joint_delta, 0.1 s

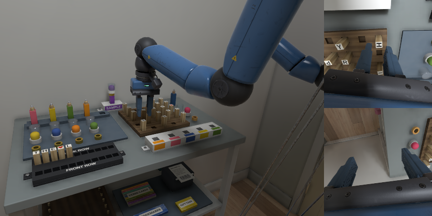R joints -19 5 117 0 -111 19, 455 -85 1028, 17 6 -98, -1 100 6, 94. L joints 14 8 96 0 -104 -26, 476 312 937, 0 1 -100, 21 98 1, 27. Torso joints 808. Base. Camera -182 630 1255, 79 -47 -38, -49 -87 6

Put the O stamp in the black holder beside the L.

R500500499500500500500 L421512483502501334500 B500500500
